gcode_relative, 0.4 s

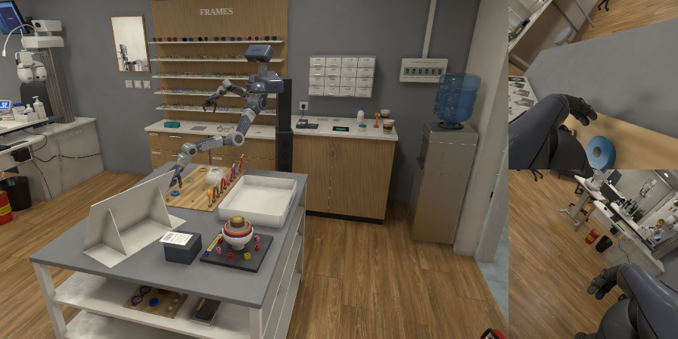R 430 -271 1131, 15 -2 -99, 98 -10 15, 54, tips 15 12 125, 24 81 125, 6 81 126, -10 41 66, -21 39 60. L 583 610 886, 0 0 -100, -85 -53 0, 72, tips 15 -4 124, 24 -90 125, 6 -90 125, -10 -40 66, -22 -39 60. Base. Camera 188 2345 1688, -3 -93 -38, -100 4 -2

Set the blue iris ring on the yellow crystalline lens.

T1 G91 G1 X0.0 Y0.0 Z0.0 A0.0 B0.0 C0.0 S54.1
T2 G91 G1 X-10.9 Y8.8 Z-15.2 A0.0 B0.0 C0.0 S59.7
T2 M100 (thumb) -0.2 -6.4 0.2
T2 M100 (index) -0.1 4.7 0.0
T2 M100 (middle) 0.0 4.8 0.0
